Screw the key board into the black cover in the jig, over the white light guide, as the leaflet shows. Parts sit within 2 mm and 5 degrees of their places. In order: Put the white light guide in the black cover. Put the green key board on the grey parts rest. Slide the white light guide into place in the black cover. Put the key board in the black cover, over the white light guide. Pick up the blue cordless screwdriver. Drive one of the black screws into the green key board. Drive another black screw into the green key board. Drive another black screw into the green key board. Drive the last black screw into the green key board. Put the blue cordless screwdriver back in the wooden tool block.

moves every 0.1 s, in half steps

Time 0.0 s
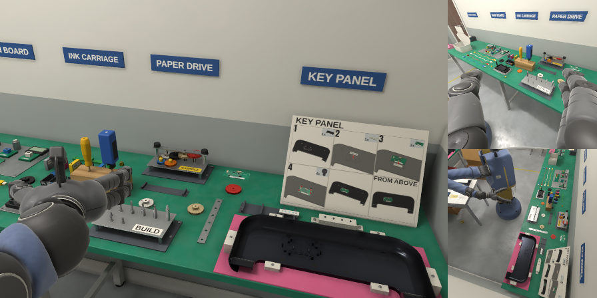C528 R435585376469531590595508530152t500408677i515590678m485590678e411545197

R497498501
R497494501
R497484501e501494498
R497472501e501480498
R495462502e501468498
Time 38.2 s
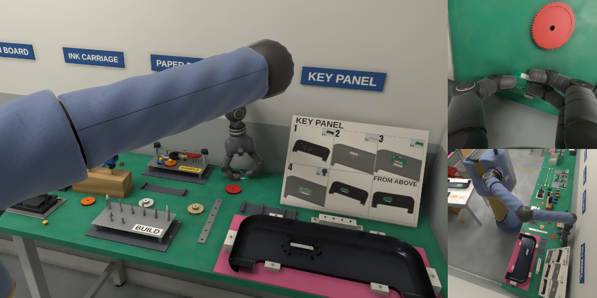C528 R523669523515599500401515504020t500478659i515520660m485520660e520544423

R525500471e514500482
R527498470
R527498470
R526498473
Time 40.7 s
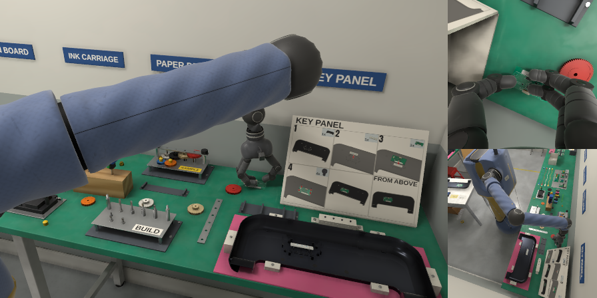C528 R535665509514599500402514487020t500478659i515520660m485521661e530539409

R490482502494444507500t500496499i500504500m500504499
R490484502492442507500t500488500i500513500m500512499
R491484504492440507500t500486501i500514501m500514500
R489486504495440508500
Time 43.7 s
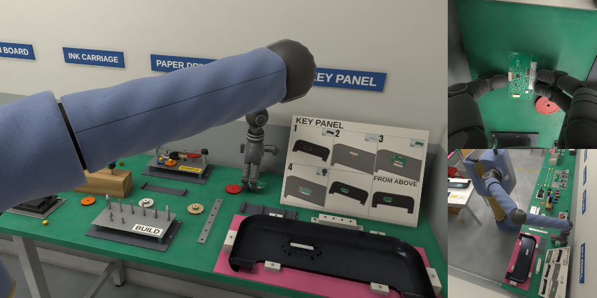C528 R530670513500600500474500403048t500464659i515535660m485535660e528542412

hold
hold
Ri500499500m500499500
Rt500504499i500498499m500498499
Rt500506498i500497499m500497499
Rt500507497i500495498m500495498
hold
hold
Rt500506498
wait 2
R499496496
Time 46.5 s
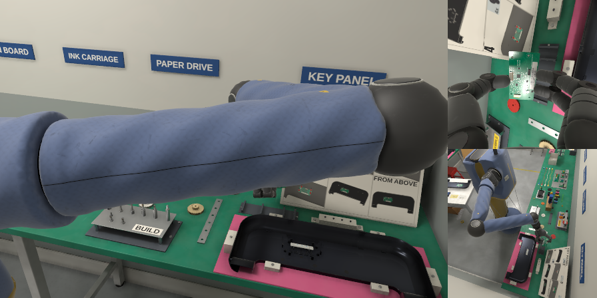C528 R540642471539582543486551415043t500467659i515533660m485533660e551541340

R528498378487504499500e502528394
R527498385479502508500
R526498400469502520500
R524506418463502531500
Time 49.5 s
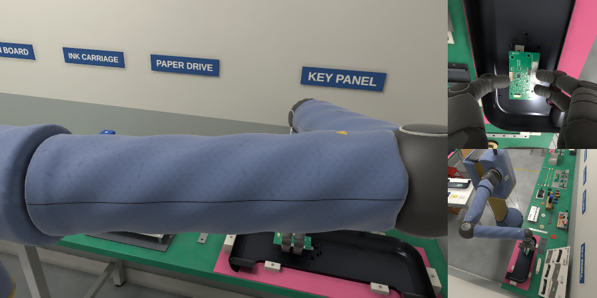C528 R550662429500600500476500403043t500467659i515532660m485533660e552548325

R506500498
R507502495
R507502497500502500500
R507500497
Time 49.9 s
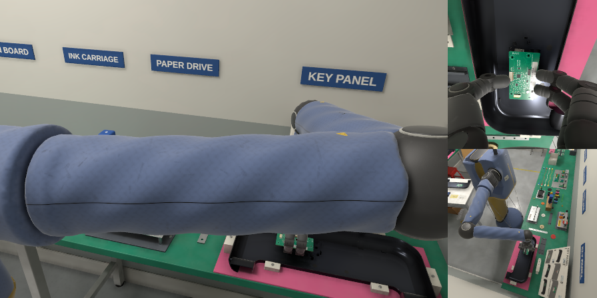C528 R552663428499600500476500403043t500467659i515532660m485533660e552548324

R507500497
R509500495501500497500
R509502495
R507502497
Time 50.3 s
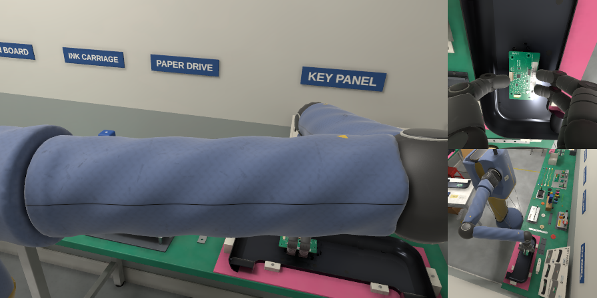C528 R554663428500600500475500403043t500467659i515532660m485533660e552549323

R507502497500502500500
R507500497
R507502495
R505504496
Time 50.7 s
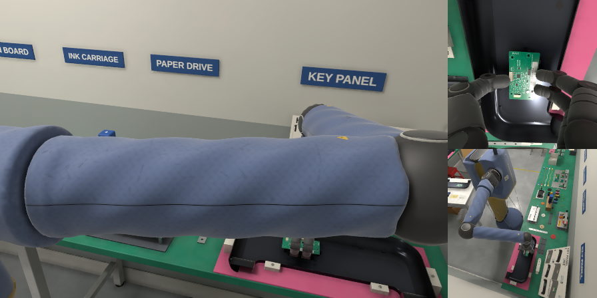C528 R557665427500600500474500403043t500467659i515532660m485533660e552549323

R503506497
R499506498
R497506499
R497506499
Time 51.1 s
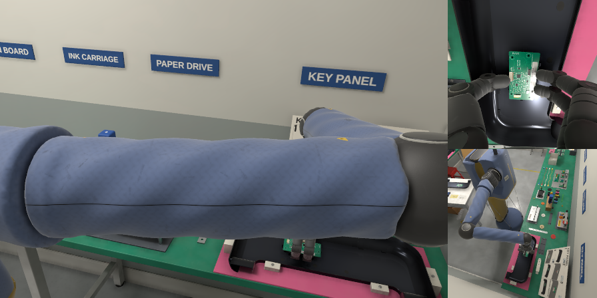C528 R557666427500600500474500403043t500467659i515533660m485533660e552550323

R497496499
Rt500504499i500497499m500497499
hold
hold
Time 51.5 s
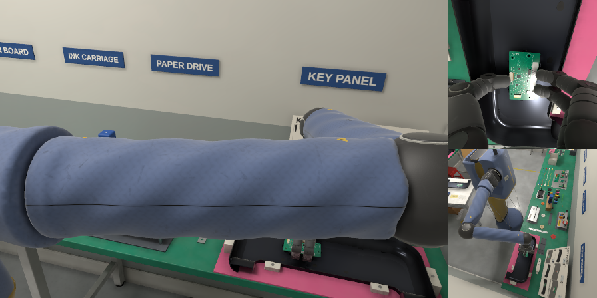C528 R557666427500600500474500403042t500468658i515532660m485532660e552550323

hold
hold
hold
R496490500
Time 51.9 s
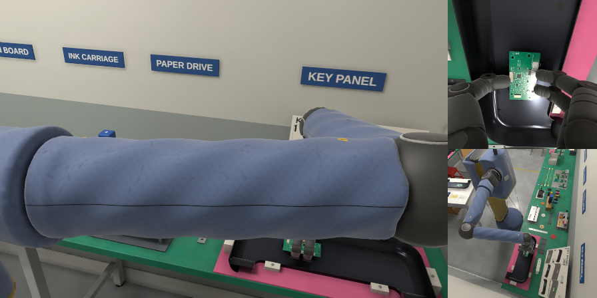C528 R557666427500600500474500403042t500468658i515532660m485532660e552550323

R494484500
R486480503
R478480504
R474482504
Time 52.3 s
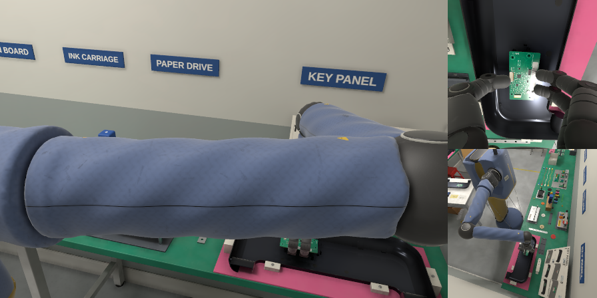C528 R554663428500600500474501403042t500468658i515532660m485532660e552549323

R474486506
R478490504
R486494503
R492496501
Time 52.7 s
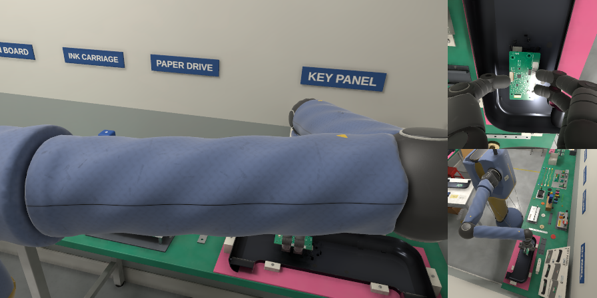C528 R551662429500600500474500403042t500468658i515532660m485532660e552549324

hold
hold
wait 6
R497482499
R496466500501500497500
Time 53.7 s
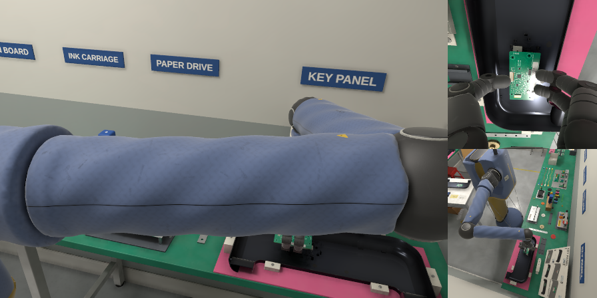C528 R551660429500600501474501403042t500468658i515532660m485533660e552549324

R492444507504500494500
R485432516508500488500
R476436533517500476500
R468450546526500467500e498490488
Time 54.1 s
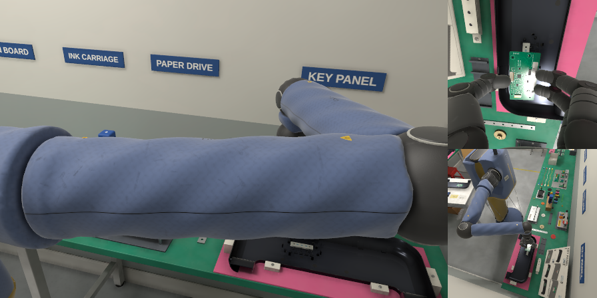C528 R548648434513599510475512404042t500468658i515532660m485533660e552548321

R463468555533500462500e499498492
R459484561534498461500e501502502
R452496572537498467500
R449498586531498475500
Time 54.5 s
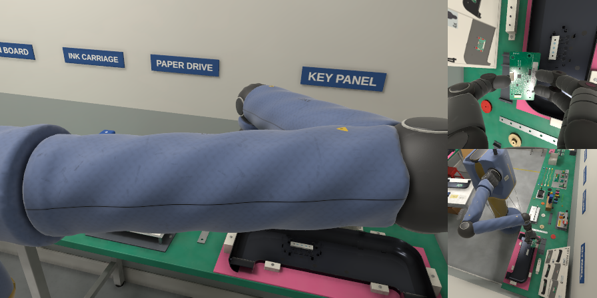C528 R540645449536587533482541410042t500468658i515532660m485533660e552546324

R448498595513498499500
R451502596489498521500
R460508586474498533500
R468518568467498536500e484466620
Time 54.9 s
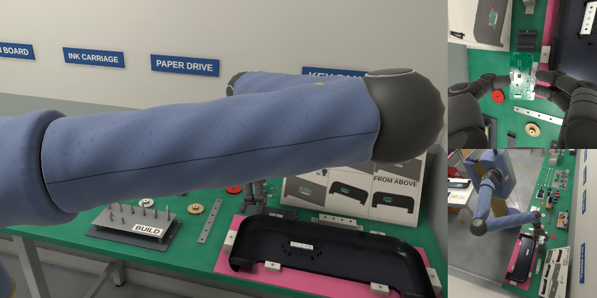C528 R531647467523594524478530407042t500468658i515532660m485533660e551539347

R477532552463500538500e479476619
R481548539464500535500
R487562527473500525500
R494564513482500515500
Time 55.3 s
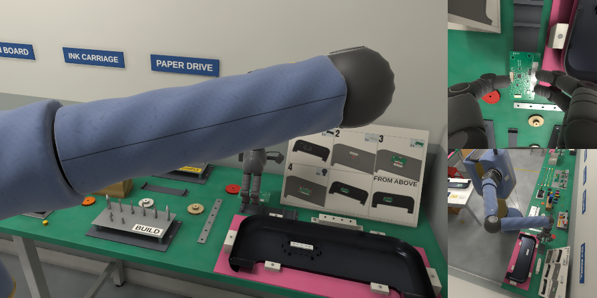C528 R527659475502600502475502403042t500468658i515532660m485533660e546537371

R498548501
R497528497
R497512497
R497504499500500500500
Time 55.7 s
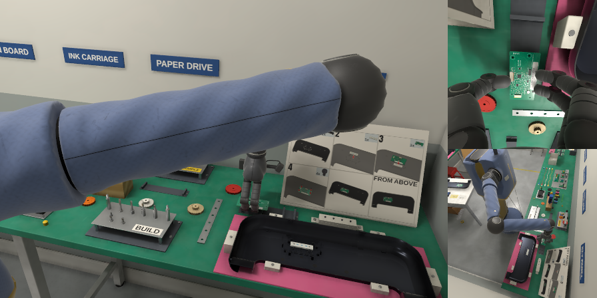C528 R527665475500600500475500403042t500468658i515532660m485533660e545540375

hold
hold
R497498499
hold
hold
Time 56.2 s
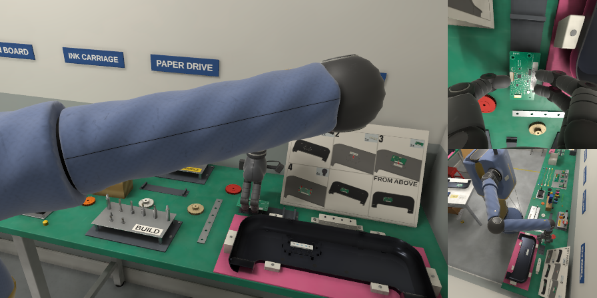C528 R527665475500600500475500403042t500468658i515532659m485533660e545541375

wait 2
R499500498
R499504498
R497506499
R497504499
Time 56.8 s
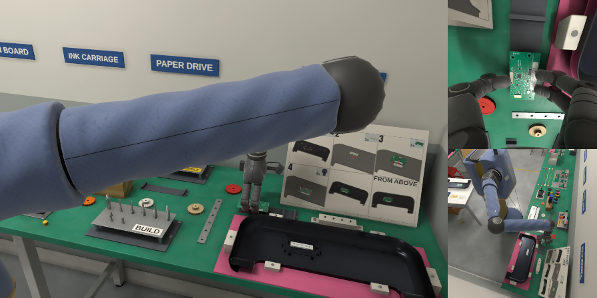C528 R527666475500600500475500403042t500468658i515532659m485533660e545541376

R497504499
R497504499
R497504499
Re499498503
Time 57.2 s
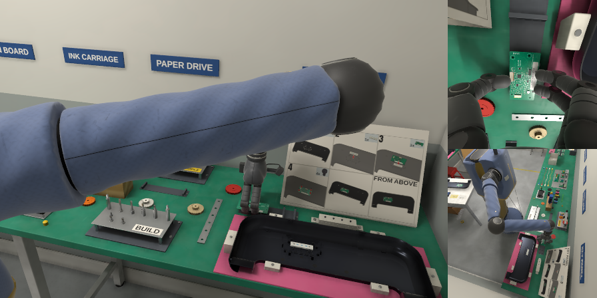C528 R527668475500600500475500403042t500468658i515531659m485533660e545542376

R497496499e500502500
Re502510499
hold
hold
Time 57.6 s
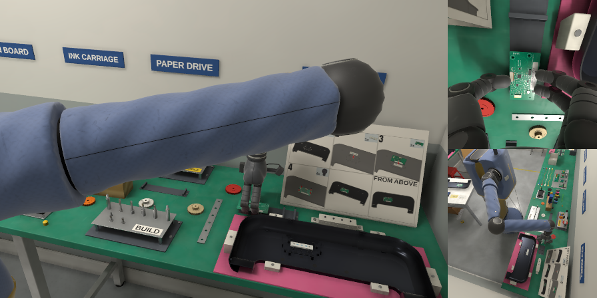C528 R527667475500600500475500403042t500468658i515532659m485533660e546542376

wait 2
Rt500503500i500498501m500497500
Rt500499501i500501502m500500501
Rt500496501i500504503m500502502
Rt500495501m500503502
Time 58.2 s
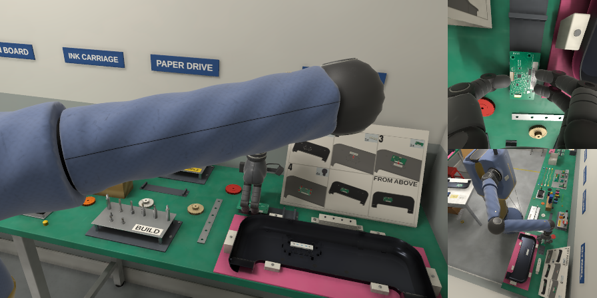C528 R527667475500600500475500403043t500467659i515532661m485533661e546542376

Rt500495502i500505502m500504502
Rm500502501
R497490499i500501500
R497476499
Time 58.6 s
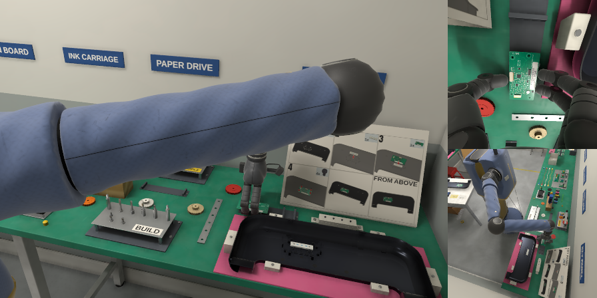C528 R527667475500600500475500403051t500462661i515537663m485536663e546542376

R497460497502508499500
R500446494505520496500
R505436490512536493500t500509498i500491498m500492498
R506434483519552488500t500513498i500488498m500488498e514490437
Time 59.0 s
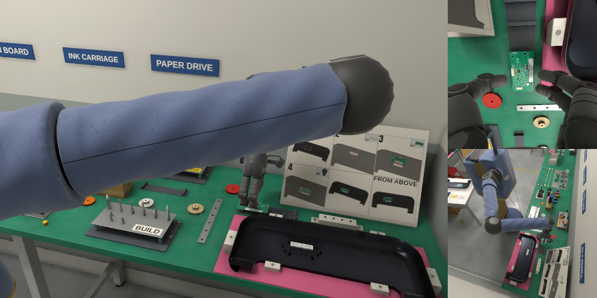C528 R528657474503600504461505408049t500463661i515535662m485535662e547540369

R510440475527562486500i500489498m500489498e517496421
R512448470533566485500t500508499e517508414
R515458466537568486500t500505499i500494499m500494499e516518408
R516468464541566489500t500501499i500499499m500499499e512524414
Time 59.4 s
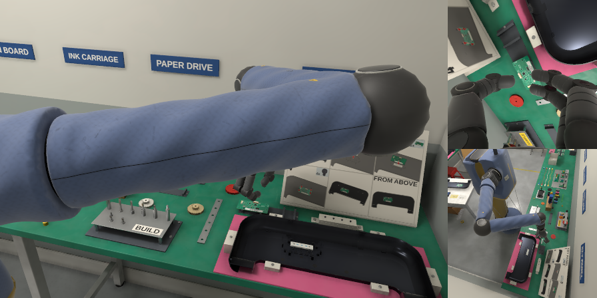C528 R531647468519596521426528439026t500476659i515524660m485524660e550540352

R518476463540566493500i500497500m500497500e511528412
R521482460542566497500t500498500i500499500m500499500e508530420
R522488457539566502500t500500499i500497499m500497499e505528423
R522492457540566508500t500499500i500499500m500499500
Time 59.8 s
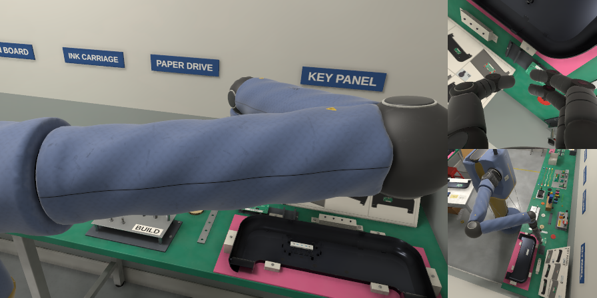C528 R536643461535587536409540490024t500476658i515522660m485522660e552545335

R523494459535566514500t500502499i500498499m500498499
R523496459531566520500t500501500i500500501m500499500
R526496460527568526500t500503500i500499500m500498500
R527496460521568533500t500504499i500497499m500497499
